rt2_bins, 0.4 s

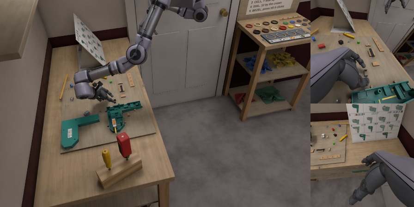R 222 -64 1049, -37 43 -82, 92 6 -39, 96, tips 15 -12 123, 26 105 124, 5 106 125, -16 106 122, -40 102 103. L 309 445 914, -60 -24 -76, -55 82 17, 19, tips 15 -23 124, 23 -70 125, 5 -43 74, -11 -40 66, -27 -37 60. Base. Camera -227 1400 1846, 20 -70 -68, -97 -25 -4

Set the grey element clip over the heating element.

0 128 128 128 128 128 128 0 128 128 128 128 128 128 128 128 128 128 128 128 128 128 128 127 122 124 128 128 132 206 128 128 128 128 128 128 128 128 128 128 128 128 128 128 128 128 128 128
